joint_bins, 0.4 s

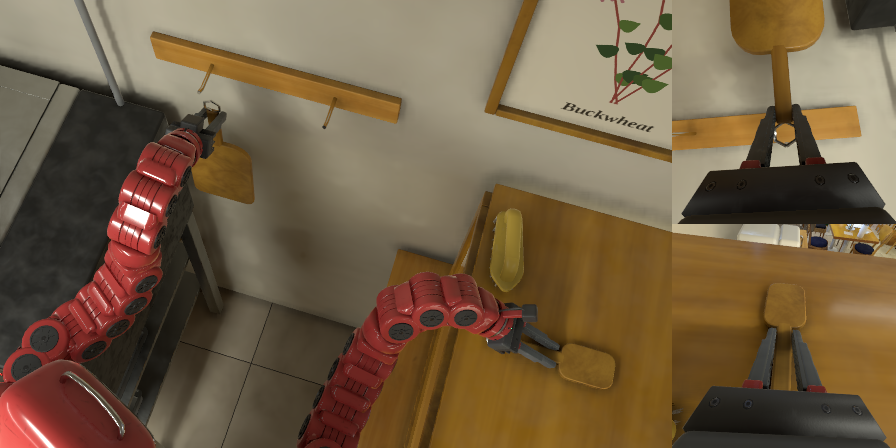R joints 53 24 -24 17 -73 -36 -148, 549 -638 1386, 0 -81 -59, -100 0 0, 23. L joints 27 28 -31 18 -33 -36 8, 783 89 1485, 82 0 -58, 0 100 0, 23. Torso joints 885. Camera 65 -344 2834, 39 10 -92, 29 -96 2

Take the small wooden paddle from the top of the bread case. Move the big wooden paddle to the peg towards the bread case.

128 128 128 128 127 128 128 0 91 132 134 120 114 134 163 0 128
